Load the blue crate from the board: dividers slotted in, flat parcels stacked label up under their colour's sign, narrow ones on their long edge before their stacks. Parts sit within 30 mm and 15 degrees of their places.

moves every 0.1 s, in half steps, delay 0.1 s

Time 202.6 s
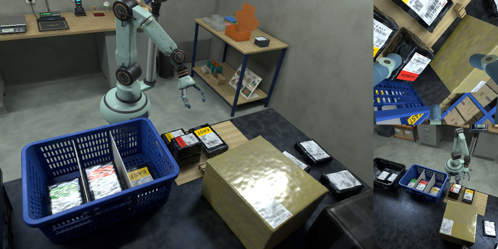C540 R528698535539581456553441440104t500440647i552530646m448529647e435597584

R574566580498486498500
R564586566500486498500
R552602548500488498500
R536616530500490498500
R524628516500492500500
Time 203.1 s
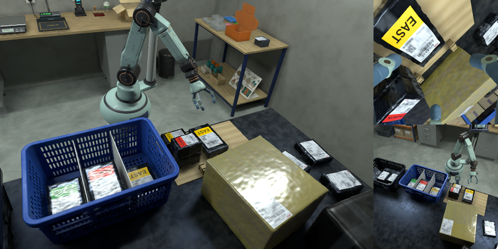C540 R547718556546579459559439447104t500440647i552530646m448529647e460602581

R512596506500496500500
R504544500
R500510498
hold
hold
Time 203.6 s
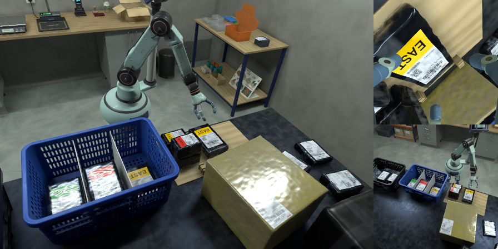C540 R550737559548579461561438450104t500440647i552530646m448529647e478611580

hold
hold
R498500496
hold
R500502498
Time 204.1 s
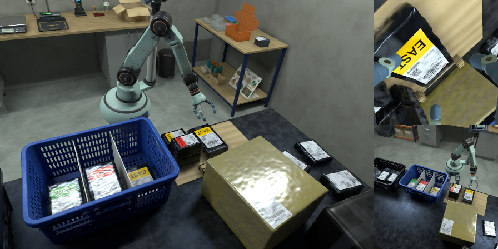C540 R550737558548579461561438450104t500440647i552530646m448529647e478611580

hold
hold
R518504452
R534510404
R538516384500502500500
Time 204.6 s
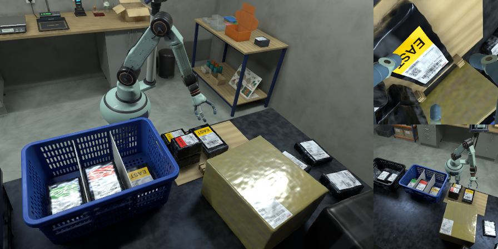C540 R552737554548579461560438450104t500440647i552530646m448529647e479612578

R538514384
R538512388500502500500
R540512386
R540512386
R540512388500502500500
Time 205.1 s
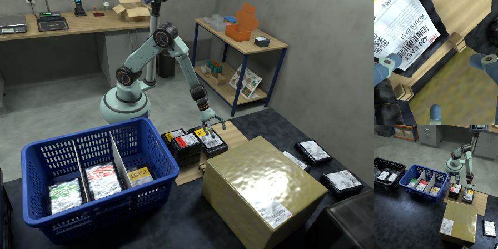C540 R563741522547579461560439449104t500440647i552530646m448529647e485621564

R538516390
R536522400498502498500
R530536428
R520550460
R506544494
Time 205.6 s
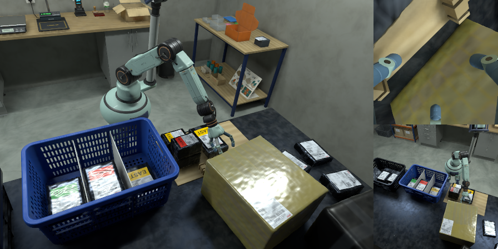C540 R573748495547579460559439448104t500440647i552530646m448529647e492634550

R492526518
R484510536
R480502544
R478502548
R476504548
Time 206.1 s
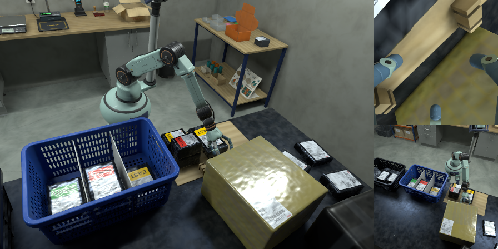C540 R570755500547578459559438448102t500442647i552530646m448529647e494636551

R476502548t500497499
R476502548t500496499
R476502548t500496499
R478502546t500496500
R478502546t500495500
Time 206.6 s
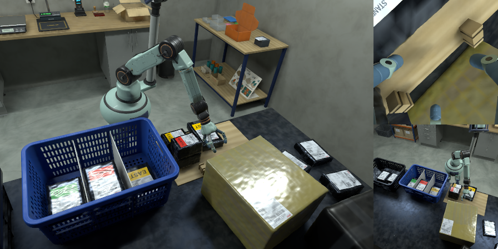C540 R564755512547578459559438448102t500442646i552530646m448529647e492631556

R478496542
R486464528
R494434520500504500500
R488444552500512500500t500501500
R478474594498520498500t500502500
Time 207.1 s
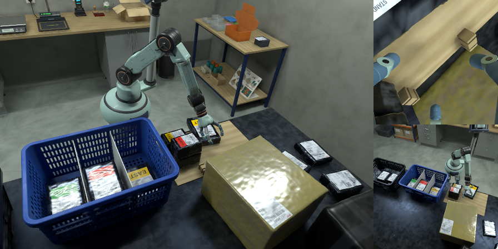C540 R560747522546578459558438447105t500437646i552530646m448529647e487623562

R472496618496526498500
R470504624496528498500t500502500
R468506624498528500500t500501500
R468508624498528500500
R470508624498528498500
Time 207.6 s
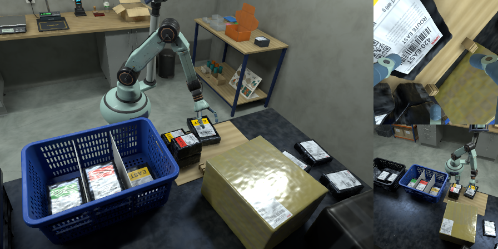C540 R550744555535577446542436436104t500440646i552530646m448529647e489618585

R472508622496528498500
R472506624496528498500
R472506616498526498500
R482504572500518500500
R494504524
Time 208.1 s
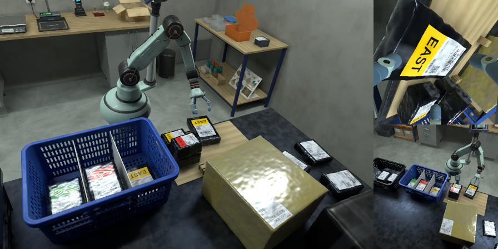C540 R542746585524574437525433430104t500440646i552530646m448529647e492622603

hold
hold
R502526508484498498500
R500552518466496494500
R500566524458494494500
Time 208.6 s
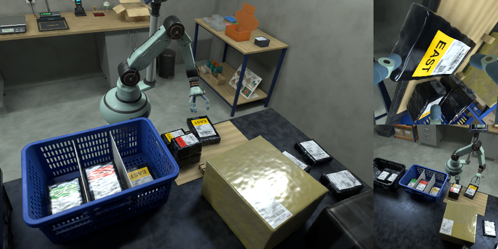C540 R540748588522571433523430433104t500440646i552530646m448529647e495625608

R500564522458494494500
R500560510460494494500
R504554498464496496500
R510536476474498496500
R514514456486498498500
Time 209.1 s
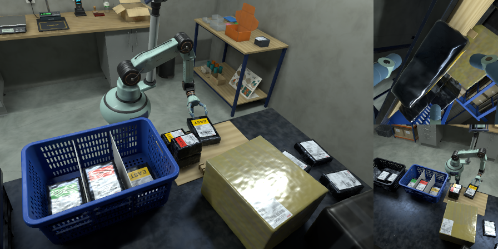C540 R541765591528538412521408467104t500440646i552530646m448529647e511658627

R514502448
R512500454
R508500472
hold
hold
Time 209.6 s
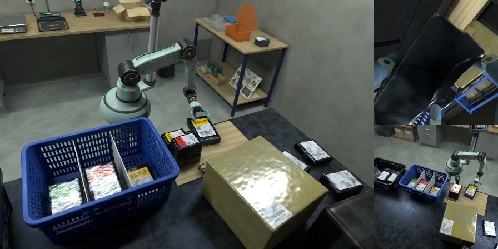C540 R544766580529534411521407471104t500440646i552530646m448529647e514659620

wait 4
R500500502
hold
hold
hold
Rt500512500i489494500m511494500
hold
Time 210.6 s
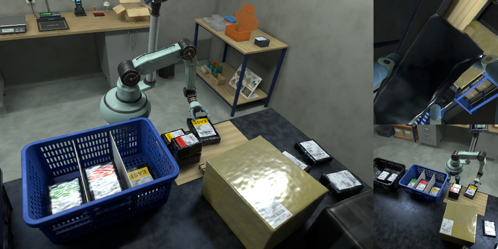C540 R544766581529534411521407471104t500440646i552530646m448529647e514659620

Ri489494500m511494500
Rt500494500i490494500m511494500
Ri490493500m511494500
Ri490493500m511494500
Ri490492500m511494500
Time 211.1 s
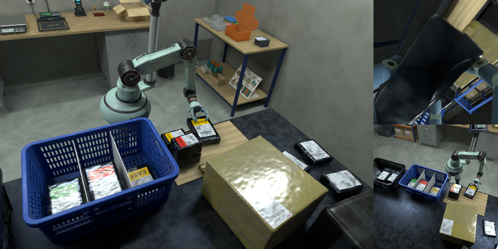C540 R544766581529534411520407471080t500443647i539525647m464521647e514659620

R500500500500500500500i490492500m506497500
Ri490491500m501499500
Rt500509500i494493498m507495498
Rt500525498i480483491m524486489
Rt500538492i465475477m537478476
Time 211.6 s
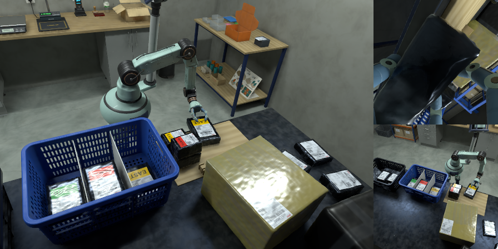C540 R544766581529534411520406471067t500443646i529522647m473516646e514659620

R500484500t500540490i463472473m536475472
R500450498i476473481m525473478
R502422492506500502500t500534491i494478494m513473486
R504408484508498502500t500535490i497480496m511474487
R508402474510496502500i489483490m509475488
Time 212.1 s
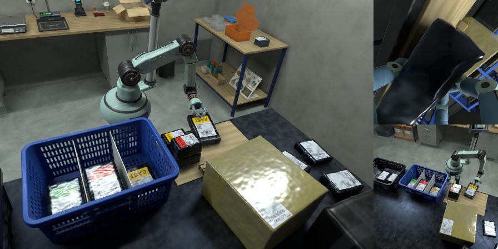C540 R545756580529533410519406471037t500451645i505514638m494514639e510650619

R510396466510496502500i487483487m507476488
R512394462508496500500t500534491i485484485m506475489
R512394460506496498500
R514396462506496498500i487484486m505474488
R514396462508496500500i490485488m506474487
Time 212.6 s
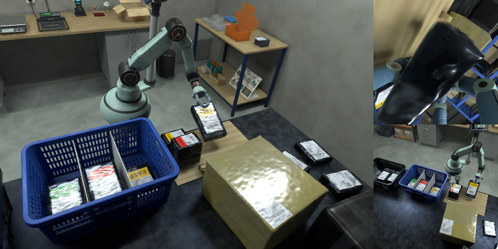C540 R548729571533543416522410463035t500450645i505513638m493512641e494623604

R512396460508496500500
R508398456506496498500
R504402450506498500500i492486490m506474487
R500404444508498500500
R492410436510496500500i493486491m505473488
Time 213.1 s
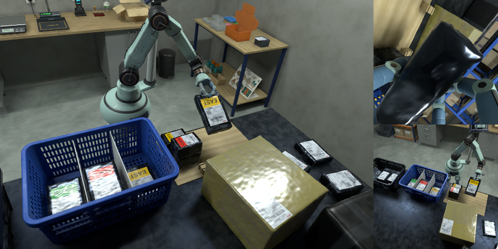C540 R551701560535551422524414455035t500449646i503512637m492510642e471606590

R484416428510496502500
R478424424508498504500m504472487
R472434418508500504500
R464444414510500504500
R458452412510500504500
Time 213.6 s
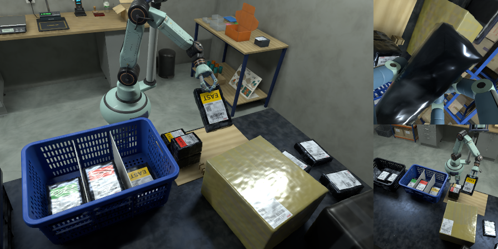C540 R547680539536561429528421446035t500448646i502511636m490509642e448599583

R456456408508500504500i496486492m506474487
R454464408508500506500
R450466408508500506500
R448466408508500506500
R442470412508502506500
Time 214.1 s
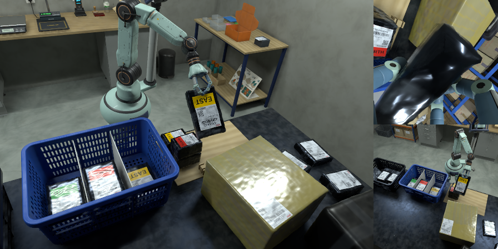C540 R535670514533570437531428438035t500448646i501511636m489509642e437597584

R436474416506502504500i497485493m506474488
R430478422506500504500
R424480428504500504500
R416486434504500504500
R412492440502502504500
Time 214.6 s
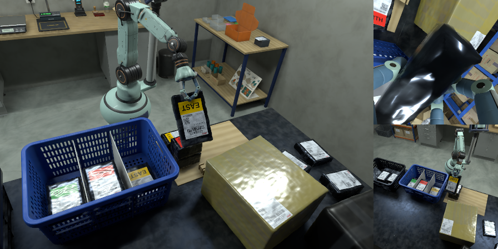C540 R515663489530576443534436432035t500448646i501511636m489509642e436597586

R406496446500502504500i498484492m505475488
R402500454500500502500
R400504462500500502500
R396508464
R398508468
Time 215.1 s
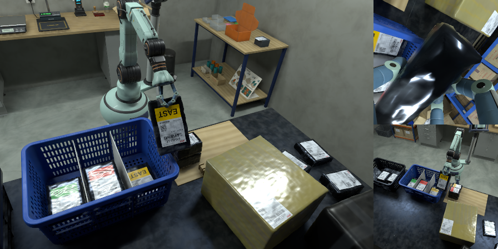C540 R489664475529578445535438430035t500448646i501511636m489509642e436597588

R402508468498502500500
R410506472i498483492m504476489
R416508474500502502500
R432506480
R450504484
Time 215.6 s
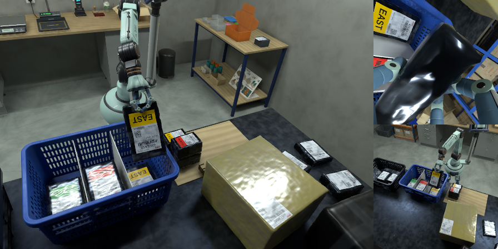C540 R466666467529578444534437430035t500448646i501511636m489509642e438597586

R472500492i499482492m504476490
R490498498
hold
R500498500
Rt500537490i499481492m503477490
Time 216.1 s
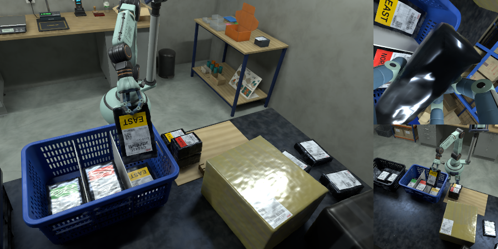C540 R459667464528578444535438430035t500448646i501511636m489509642e438597584

R502518496
R508558488
R512586480
R514594476i500481492m503478491
R514594478
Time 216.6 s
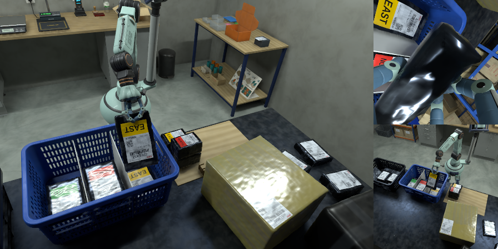C540 R460678461528578444535437430035t500448646i501510636m489508642e438598578

R512592478
R512592480i500480492m502478492
R512590482
R508574484
R506554490
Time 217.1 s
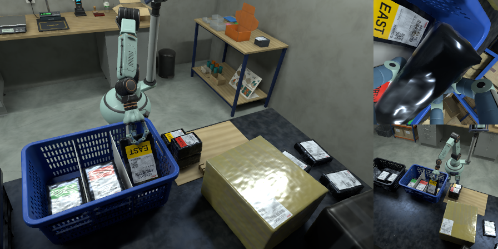C540 R464707454528578444534438430035t500447646i502510636m489508642e441604557

R504536496
R502530500
R500520500
R500512500
Ri500481493m500479493
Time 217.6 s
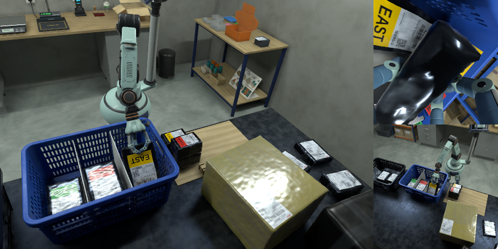C540 R465715453528578443535437430035t500447646i503510635m490508642e442606552

hold
hold
R500508496502500498500t500520497i499491497m500489497
R502510494t500499500i499500500m500499500
R502510492t500498500i501501500m498501500
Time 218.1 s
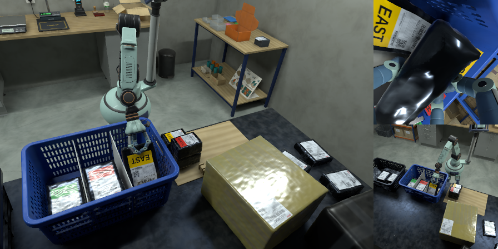C540 R465716453528577443535437431035t500447646i504510635m491509641e442607552

R502508494t500496500i503502501m495502501
R502506496t500492501i518509506m482509503
R502504496t500479500i539518510m461520504
R502504496t500470498i549522510m454525504
R502504496t500480499i544520506m461521502
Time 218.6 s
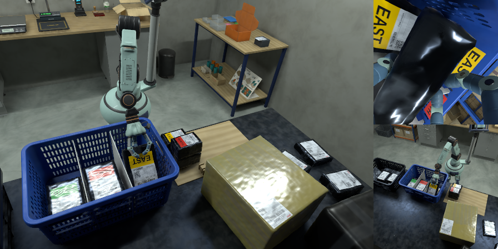C540 R466718452528578444534437430065t500434646i519517642m475517645e442608550

R502506494t500493500i529513501m477512500
R502506494t500501501m489505499
R502506494t500503501
R502504496t500503501i503501499
R502504496
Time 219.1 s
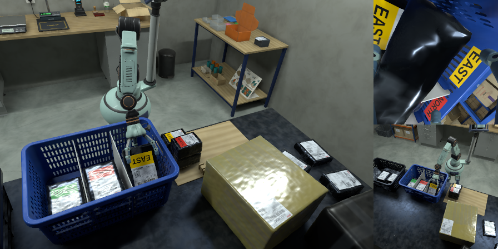C540 R466719451528578444534437430141t500414645i564538647m435537647e443609548

R502508496t500505502
R498520506
R492534516t500506503
R490540520
R492542518t500504502
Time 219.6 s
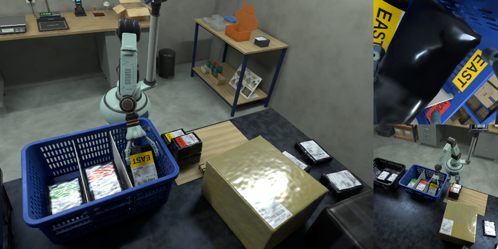C540 R466724452528578444534437430139t500418647i566538647m435538647e443610546

R492544518
R492546516
R494546514t500501500
R494544514
R496542512t500499500
